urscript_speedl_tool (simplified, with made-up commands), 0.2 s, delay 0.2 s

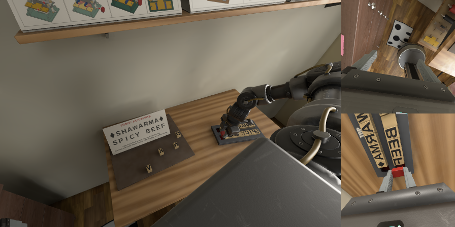R 301 681 479, -3 99 14, 17 14 -98, 29. L -483 540 9, 0 100 0, 82 0 57, 110. Base. Head -35 47. Camera 744, 0 73 68, 100 0 0

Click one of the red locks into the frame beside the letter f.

right: speedl(in_tool([0.004, 0.025, 0.033, -0.03, 0.00, 0.00]), a=5)
right: rq_move(206)
left: speedl(in_tool([0.000, 0.000, 0.000, 0.00, 0.00, 0.00]), a=5)
left: rq_move(0)
set_base([0.000, 0.000, 0.00])
set_head([0.00, 0.00])
